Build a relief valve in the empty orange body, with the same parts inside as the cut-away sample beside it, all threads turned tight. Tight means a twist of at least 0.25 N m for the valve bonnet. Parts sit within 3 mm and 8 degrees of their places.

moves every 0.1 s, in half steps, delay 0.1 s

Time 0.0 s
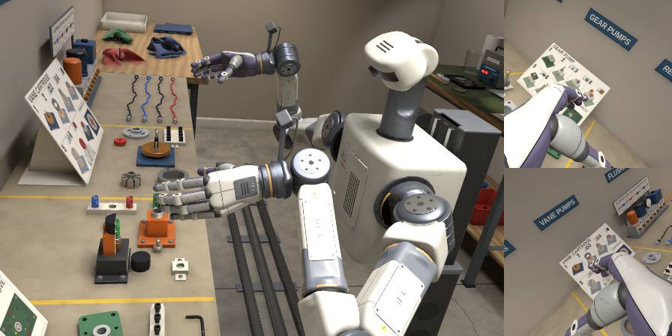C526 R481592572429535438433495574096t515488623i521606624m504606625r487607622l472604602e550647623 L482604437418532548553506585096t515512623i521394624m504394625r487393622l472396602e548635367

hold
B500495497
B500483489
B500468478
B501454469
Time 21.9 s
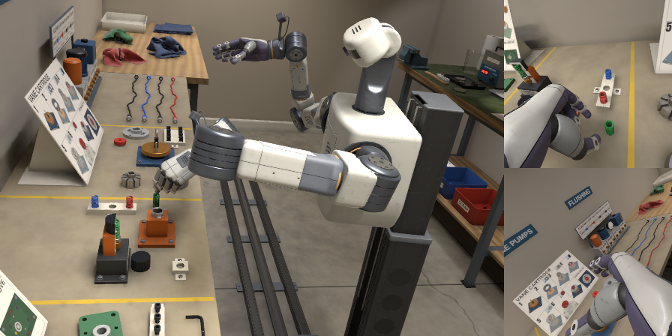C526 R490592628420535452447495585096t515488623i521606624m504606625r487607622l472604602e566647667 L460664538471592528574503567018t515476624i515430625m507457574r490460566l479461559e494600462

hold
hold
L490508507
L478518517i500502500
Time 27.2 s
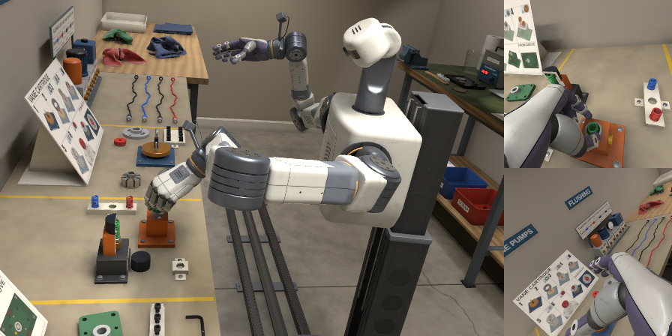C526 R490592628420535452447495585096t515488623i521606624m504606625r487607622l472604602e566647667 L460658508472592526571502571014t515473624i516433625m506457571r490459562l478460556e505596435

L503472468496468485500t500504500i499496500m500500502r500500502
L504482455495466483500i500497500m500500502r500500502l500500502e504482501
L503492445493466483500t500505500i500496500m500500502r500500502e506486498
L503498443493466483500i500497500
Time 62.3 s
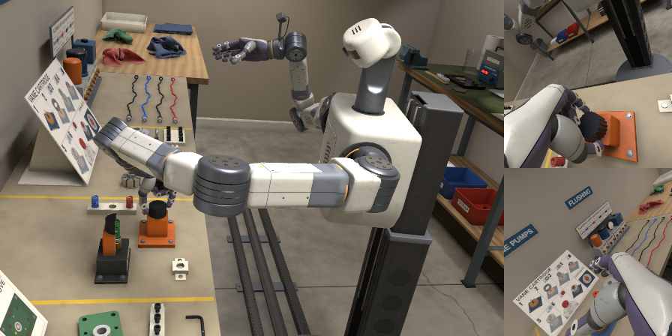C526 R490592628420535452447495585096t515488623i521606624m504606625r487607622l472604602e566647667 L460662509500600500437500422033t515486624i515421626m507456574r490460566l479461559e502607437

L500498500500388500500e556472418
L502500499502390501500
L501498502502396501500e547446453
L501500502502408501500
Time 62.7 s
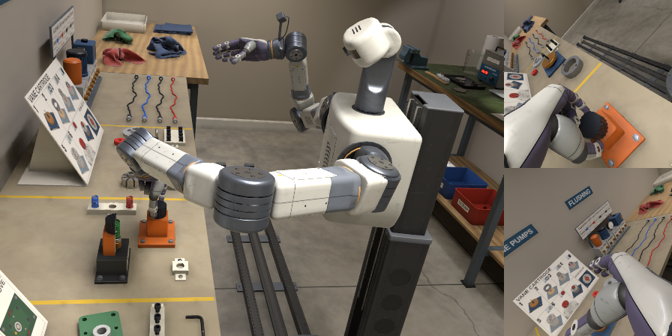C526 R490592628420535452447495585096t515488623i521606624m504606625r487607622l472604602e566647667 L460661509500600500508500400033t515486624i515421626m507456574r490460566l479461559e512600423

L501498502501424502500e527416501
L501500502500432500500
L500498500500436500500
L502500499502438499500e508442527
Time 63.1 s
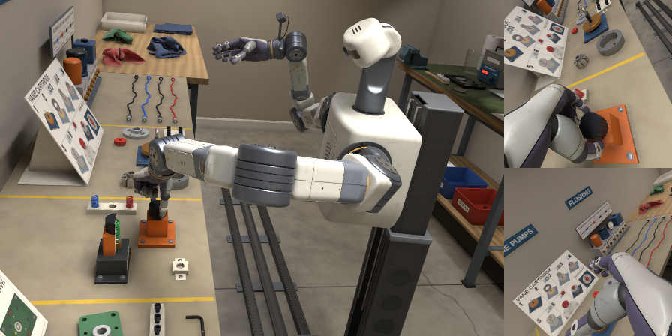C526 R490592628420535452447495585096t515488623i521606624m504606625r487607622l472604602e566647667 L460661509500600500557500418033t515486624i515421626m507456574r490460566l479461559e517584425

L502500499500438500500e500476515
L500502500499438498500e490512503
L498500501500430500500e480532504
L498500501500412500500
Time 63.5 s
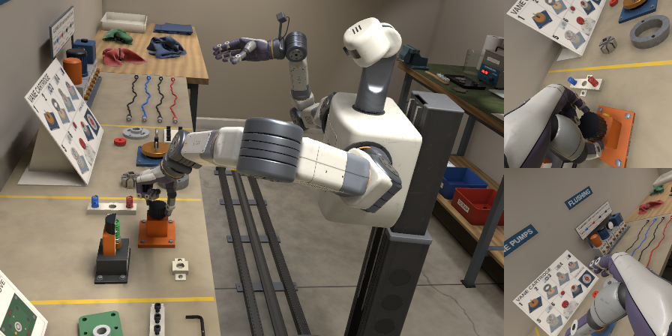C526 R490592628420535452447495585096t515488623i521606624m504606625r487607622l472604602e566647667 L460661509500600500586500449033t515486624i515421626m507456574r490460566l479461559e515584427

L498498501500396500500
L499498502500388500500
L499500502500386500500e455482596
L498502501500386500500
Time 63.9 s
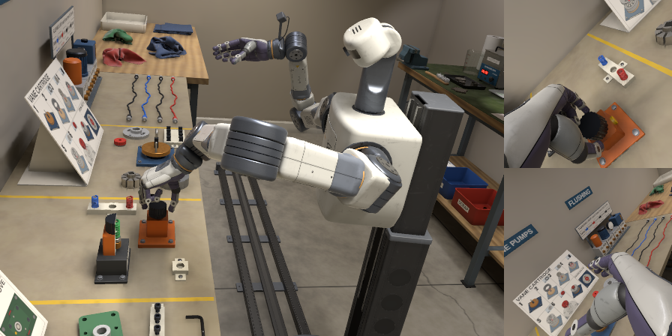C526 R490592628420535452447495585096t515488623i521606624m504606625r487607622l472604602e566647667 L460661509500600501599500516033t515486624i515421626m507456574r490460566l479461559e507582440

L500500500498386499500t500498500i501503500
L502500499499388498500t500493499i501507499m500500499r500500499l500500499e465506595
L501500502499388498500t500495500i500505500m500500501r500499500l500500501
L501500502499386498500t500496500i500505500r500499500l500500501
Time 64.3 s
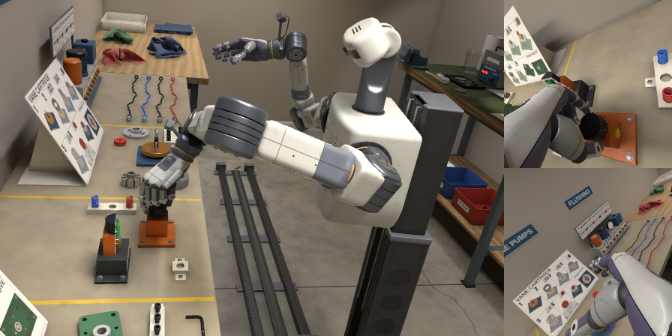C526 R490592628420535452447495585096t515488623i521606624m504606625r487607622l472604602e566647667 L460661509499600501559500581027t515483624i516425625m507456573r490460566l479461559e500583458

L501502502499404498500t500498500i500502500e481524557
L500504500499444498500t501486498i502515497m500500498r500500498l500500498
L502502499500498500500t502473493i503527492m500500497r500500497l501500497
L502502499500556500500t503468490i504532489m500500497
